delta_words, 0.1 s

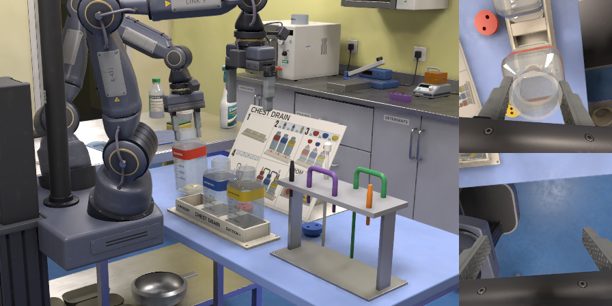R 45 264 1410, 0 100 0, 63 0 -78, 110. L -117 446 1850, 12 99 -10, -92 7 -40, 53. Base. Camera 1534, 0 26 97, 100 -1 0

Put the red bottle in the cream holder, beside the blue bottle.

R right 0 L right 14 down 13 near 13 tipright 1 close 5
